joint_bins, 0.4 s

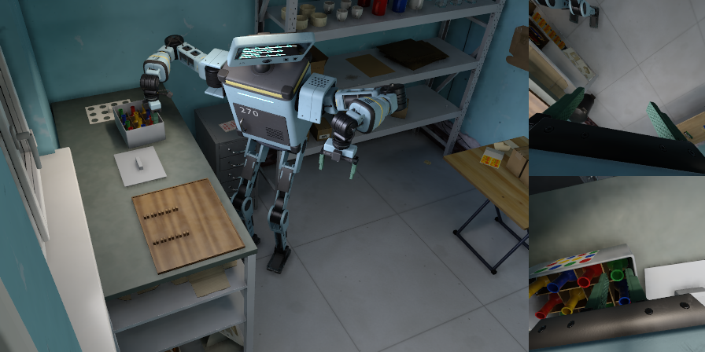R joints 106 118 -90 135 88 -84 53, 227 -502 106, 0 -1 -100, 59 81 -1, 30. L joints 21 111 12 112 113 -90 25, 378 456 262, 0 0 -100, 0 100 0, 110. Torso joints 439. Base. Camera 1763 779 1376, -70 -32 -64, -43 90 3

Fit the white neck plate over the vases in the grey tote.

137 141 143 98 143 109 87 89 128 128 128 128 128 128 128 255 128 128 128 128
